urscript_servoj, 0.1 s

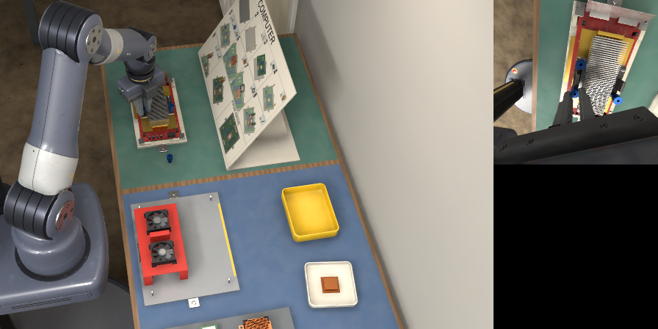R joints -56 39 91 0 50 -62, 308 369 878, 0 -1 -100, 89 46 -1, 13. Torso joints 484. Base. Camera 236 -845 2269, 17 57 -80, 98 -21 6
servoj([-0.9771, 0.6828, 1.5869, 0.0014, 0.8772, -1.0749])
rq_move(224)
set_torso([0.484])
set_base([0.000, 0.000, 0.0000])

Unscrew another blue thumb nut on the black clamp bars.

servoj([-0.9752, 0.6844, 1.5825, 0.0061, 0.8752, -1.5602])
rq_move(230)
set_base([0.000, 0.000, 0.0001])
